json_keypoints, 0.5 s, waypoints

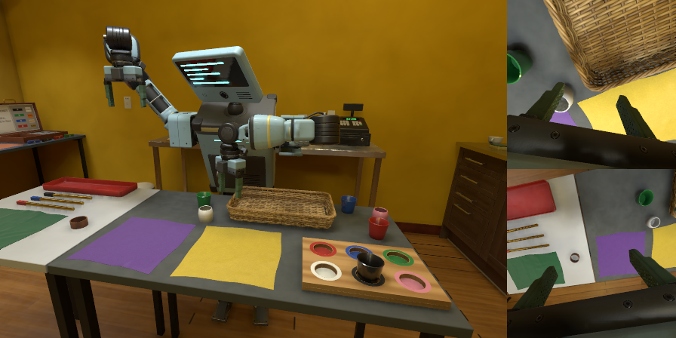R 374 -339 407, 0 0 -100, 0 100 0, 110. L 402 33 110, 3 -1 -100, 61 79 1, 80. Base. Camera 1232 221 435, -95 -12 -27, -13 99 1
{"right": {"points": [373.8, -338.9, 527.0, 374.1, -404.0, 407.1, 374.0, -274.0, 407.0]}, "left": {"points": [397.5, 34.1, 230.3, 432.5, 72.1, 111.0, 370.8, -7.1, 109.9]}, "base": [0.0, 0.0, 0.000]}

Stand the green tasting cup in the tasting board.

{"right": {"points": [374.1, -339.2, 526.2, 374.3, -404.2, 406.2, 374.3, -274.2, 406.2]}, "left": {"points": [312.1, -95.0, 200.1, 354.6, -66.5, 80.5, 270.9, -122.0, 79.7]}}
